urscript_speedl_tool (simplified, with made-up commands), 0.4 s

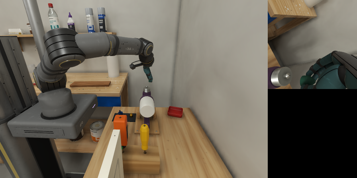R 86 232 695, 32 95 2, -3 -1 100, 16, tips 13 24 104, 18 54 105, 3 53 104. Base. Camera 486, -1 38 92, 100 2 0

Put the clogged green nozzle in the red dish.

speedl(in_tool([-0.109, 0.028, 0.051, 0.13, 0.19, 0.68]), a=5)
rq_move(251)
set_thumb([0.000, 0.006, -0.003])
set_index([0.000, 0.000, 0.000])
set_middle([0.000, 0.000, 0.000])
set_base([0.000, 0.000, 0.000])
